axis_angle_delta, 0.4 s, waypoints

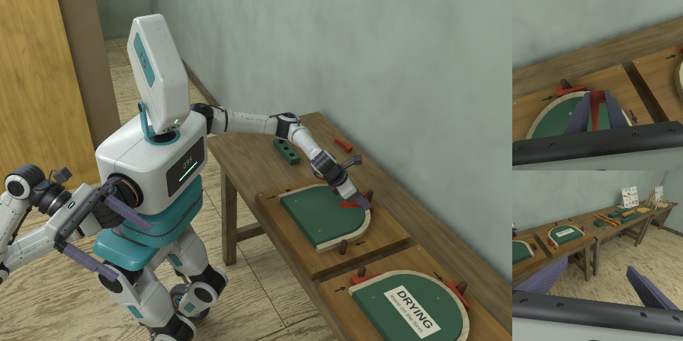R 242 -387 403, 86 11 -50, 8 -99 -8, 128. L 635 299 138, 51 42 -75, 62 -78 -1, 30. Base. Camera 744 -891 1157, -31 72 -62, 91 41 3

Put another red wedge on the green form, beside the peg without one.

right position: 0.0 0.0 0.0; rotation: 0.48 0.17 0.86 0.1
left position: 5.3 -9.3 -1.9; rotation: -0.11 -0.13 -0.99 2.6; gripper: 0.0
base: 0.0 0.0 0.0
